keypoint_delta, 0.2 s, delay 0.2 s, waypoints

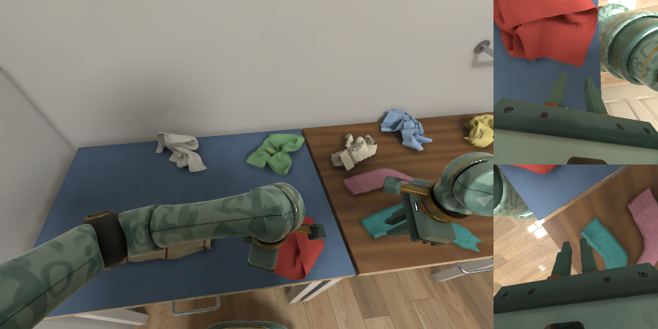R 326 481 200, -8 99 10, 18 -8 98, 16. L 38 517 156, -1 100 1, -27 1 -96, 30. Base. Head 0 52. Camera 1383, 0 79 62, 100 0 0

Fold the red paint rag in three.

R499499500 L505502496500499498500500498 B500500500 E500500
